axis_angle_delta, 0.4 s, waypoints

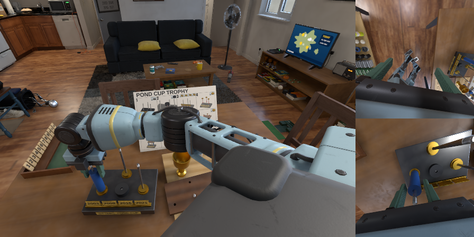R 596 -125 891, 0 0 -100, -71 -71 0, 43. L 298 261 1200, 0 1 -100, 64 -77 -1, 110. Base. Head -46 37. Camera 123 -62 1415, 56 -57 -60, -72 -70 0

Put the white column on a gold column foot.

right position: -0.6 -1.6 7.6; rotation: 0.66 0.73 -0.19 0.3
left position: 0.0 0.0 0.1
base: 0.0 0.0 0.0
